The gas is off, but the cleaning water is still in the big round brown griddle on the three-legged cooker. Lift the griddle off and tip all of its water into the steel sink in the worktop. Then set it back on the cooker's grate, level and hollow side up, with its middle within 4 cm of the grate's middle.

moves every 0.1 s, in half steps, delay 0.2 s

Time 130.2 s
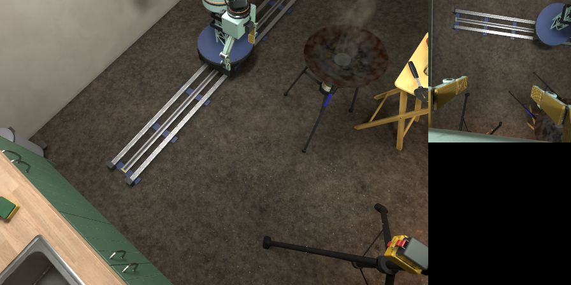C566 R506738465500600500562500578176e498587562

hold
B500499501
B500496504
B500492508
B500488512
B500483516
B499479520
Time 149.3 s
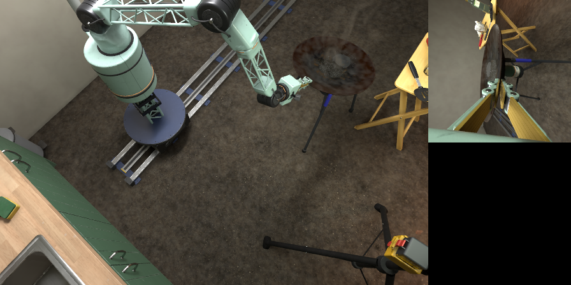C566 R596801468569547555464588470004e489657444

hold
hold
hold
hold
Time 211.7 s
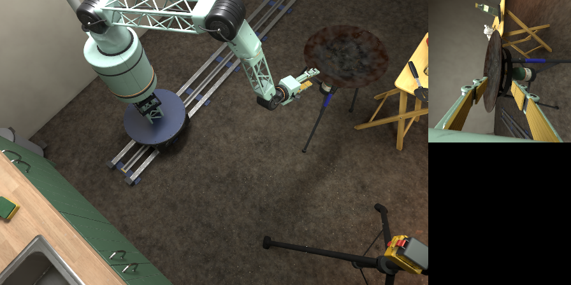C566 R601802473576532557475595481077e492666444

R465446473
R474458480
R485478489
R496490495500498500500
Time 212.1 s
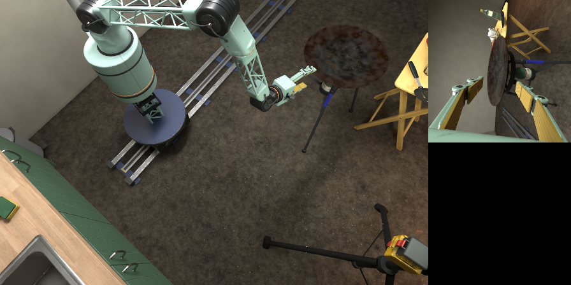C566 R592791467576532557475595481100e486655439

hold
hold
hold
hold
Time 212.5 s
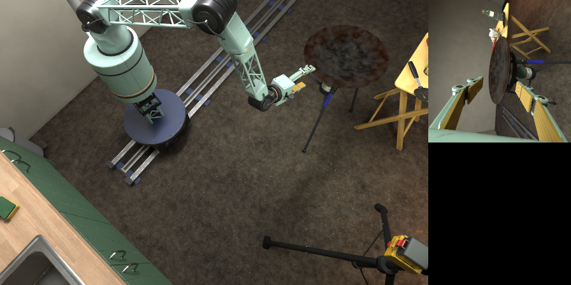C566 R591789466575532558475595480100e485654439

hold
hold
hold
hold
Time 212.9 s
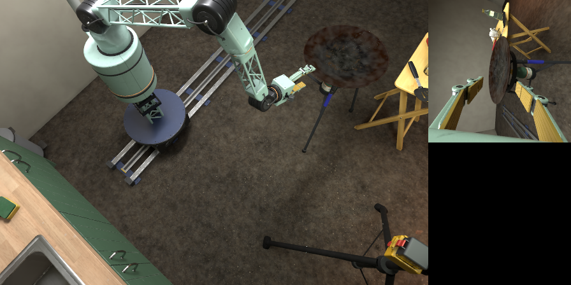C566 R591789466575532558475595480100e485654439

hold
hold
hold
hold
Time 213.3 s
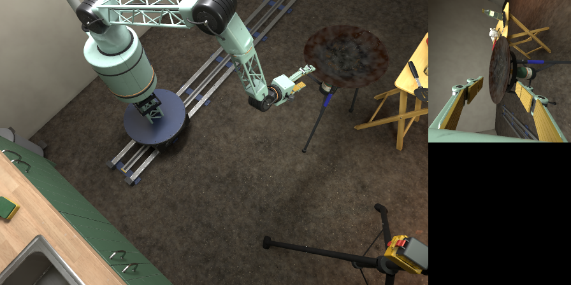C566 R591789466575532558475595480100e485654439

hold
hold
hold
hold
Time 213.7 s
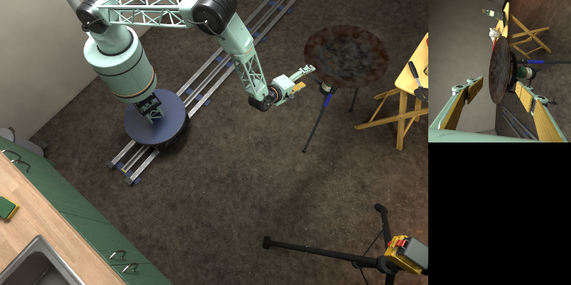C566 R591789466575532558475595481100e485654439

done
